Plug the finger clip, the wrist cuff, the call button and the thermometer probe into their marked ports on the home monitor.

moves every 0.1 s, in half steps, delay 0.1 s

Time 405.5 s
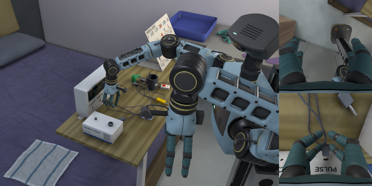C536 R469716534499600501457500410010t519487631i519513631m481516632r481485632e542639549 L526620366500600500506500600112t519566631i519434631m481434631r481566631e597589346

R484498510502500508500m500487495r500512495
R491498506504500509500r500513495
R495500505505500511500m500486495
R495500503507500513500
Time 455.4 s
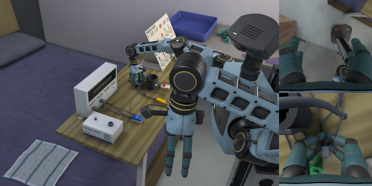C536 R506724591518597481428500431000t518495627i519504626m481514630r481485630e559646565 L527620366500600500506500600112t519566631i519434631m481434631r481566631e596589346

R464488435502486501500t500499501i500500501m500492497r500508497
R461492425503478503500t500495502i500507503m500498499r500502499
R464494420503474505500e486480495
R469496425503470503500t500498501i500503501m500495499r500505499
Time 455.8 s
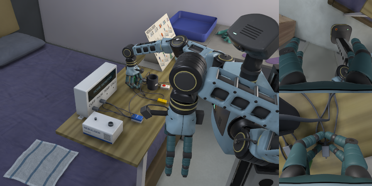C536 R501723584518597483431500427000t518492629i519506627m481515630r481484630e558645564 L527620366500600500506500600112t519566631i519434631m481434631r481566631e596589346

R475498432503468503500t500508497i500489495m500484494r500516494
R479498441501468504500t500517492i500477487m500473487r500527487
R484498450501472504500t500519489i500474483m500469482r500531482
R490498465500480502500t500512494i500483490m500475487r500525488
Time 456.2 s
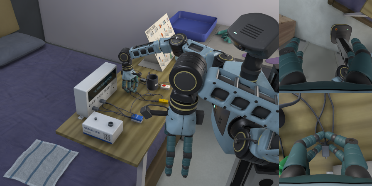C536 R496723572519598488446500416000t518494628i519505626m481514630r481485630e556642563 L527620366500600500506500600112t519566631i519434631m481434631r481566631e597589346

Rt500505498i500492496m500485493r500515493
R500498490500494500500t500498501i500501501m500495498r500506498
Rt500496502i500505502m500498499r500502499
Ri500505502
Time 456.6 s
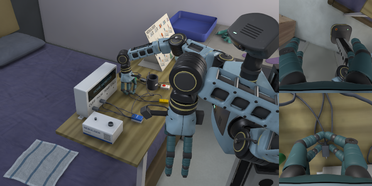C536 R495723569519598490452500412000t518492629i519506627m481516631r481484630e555642563 L527620366500600500506500600112t519566631i519434631m481434631r481566631e597589346

R502498500t500499501i500502501m500495499r500504499
Rt500506498i500492497m500488496r500512496
Rt500512494i500484492m500480491r500520492
Rt500496502i500507503m500500501r500500501
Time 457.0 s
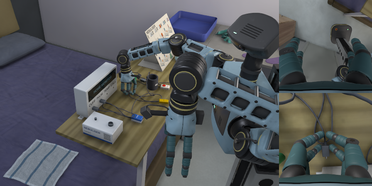C536 R495722569519598490452500412000t518492630i519507628m481515631r481484630e555642563 L527620366500600500506500600112t519566631i519434631m481434631r481566631e597589346

R499498496500498502500t500490503i500511504m500498501r500503501
R493494489501492504500m500497501r500504501
R484488477501484506500t500495501i500506502m500495500
R476484463501478506500i500502500r500506499
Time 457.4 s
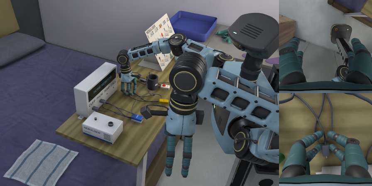C536 R494722568518598490454500411013t518485632i519514631m481516632r481484632e555641562 L527620366500600500506500600112t519566631i519434631m481434631r481566631e597589346

R469486448504472507500t500501499m500494498
R464490435503470505500i500499500m500494498r500507498
R462498429501470506500t500501500m500493497
R466504436501476504500m500493497r500508497e466498469 Le498502500
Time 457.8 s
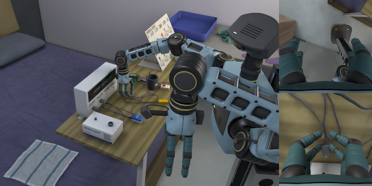C536 R489720560516599494467500406013t518485631i519515631m481516633r481484633e552641560 L527620366500600500506500600112t519566631i519434631m481434631r481566631e597589346

R475512448500482502500t500501500i500499500m500492497
R483518463500490502500m500492497r500509497
R489522472t500501500i500499500m500491497r500509497
R494518483i500499500m500491496r500509496
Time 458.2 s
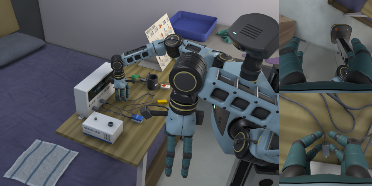C536 R485722552516599496476500403012t518486631i519514631m481516632r481484632e548641556 L527620366500600500506500600112t519566631i519434631m481434631r481566631e597589346

Rm500490496r500510496
hold
Rm500489496
Rr500511496
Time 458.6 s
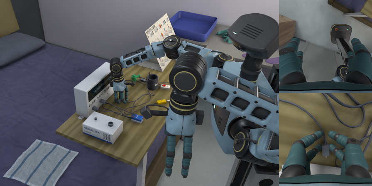C536 R484724551515599496476500403011t518487631i519513631m481516632r481485632e547642555 L527620366500600500506500600112t519566631i519434631m481434631r481566631e597589346

hold
Rt500492500i500508500m500497496r500503496
Rt500489500i500511500m500502497r500498496
Rm500503497r500497497
Rm500504498r500496498
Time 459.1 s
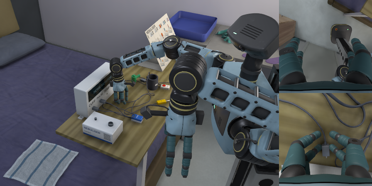C536 R484724551515599496476500403026t518479631i519520631m481517630r481483629e547642555 L527620366500600500506500600112t519566631i519434631m481434631r481566631e597589346

Rm500505500r500495500
Rm500505502r500495502
Rm500505502r500495502
Rm500503502r500497502
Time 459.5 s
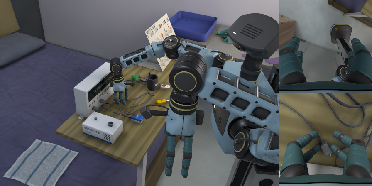C536 R484724551515599496476500403032t518476631i519524631m481522630r481478630e547642555 L527620366500600500506500600112t519566631i519434631m481434631r481566631e597589346

hold
hold
R502470500t500501500i500499500m500499500r500501500
R502442501t500506498i500492498m500492498r500507498
R507414513t500501500i500499500m500499500r500501500
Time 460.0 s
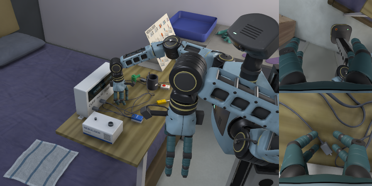C536 R484724551515599496476500403032t518476631i519524631m481524631r481476631e547642555 L527620366500600500506500600112t519566631i519434631m481434631r481566631e597589346

R517404529500504500500t500506499i500491498m500491498r500508498
R532422556500516502500t500498501i500502501m500502501r500498501e544466537
R546450586503530505500r500498501e558472545
R558476611504540507500
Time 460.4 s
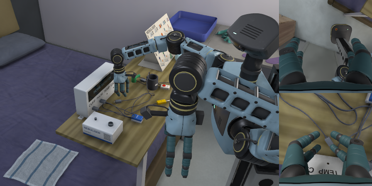C536 R485711554515599496474500403022t518480630i519518630m481518630r481481630e552636559 L527620366500600500506500600112t519566631i519434631m481434631r481566631e597589346

R566490628506546507500t500499500
R572496637506548507500
R575498640506548507500
R575498640506548509500
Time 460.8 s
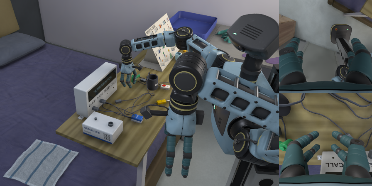C536 R495708575509599495451501413028t518478631i519522631m481522631r481478631e566636569 L527620366500600500506500600112t519566631i519434631m481434631r481566631e596589346

R572498637506546509500
R569502621506544507500
R564508602506538507500
R564520575505526505500
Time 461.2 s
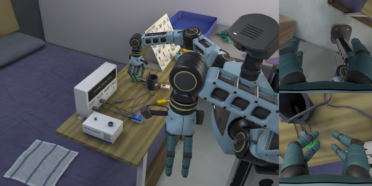C536 R504708594504600496433500426028t518478631i519522631m481522631r481478631e574637573 L527620366500600500506500600112t519566631i519434631m481434631r481566631e596589346

R564532552
R565540529
R559542514
R542532504
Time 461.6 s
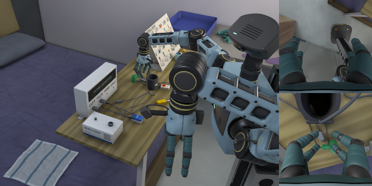C536 R515713604501600498425500434028t518478631i519522631m481522631r481478631e584641576 L527620366500600500506500600112t519566631i519434631m481434631r481566631e596589346

hold
hold
hold
hold
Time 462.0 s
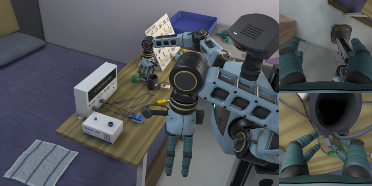C536 R519716605502600498425500434028t518478631i519522631m481522631r481478631e586641576 L527620366500600500506500600112t519566631i519434631m481434631r481566631e596589346

hold
R501512498t500502499i500496499m500496499r500504499
R501526496500502500500t500507498i500489497m500489497r500511497
R501536496t500503500i500495499m500495499r500505499
R501536496t500507499i500490497m500489497r500510497
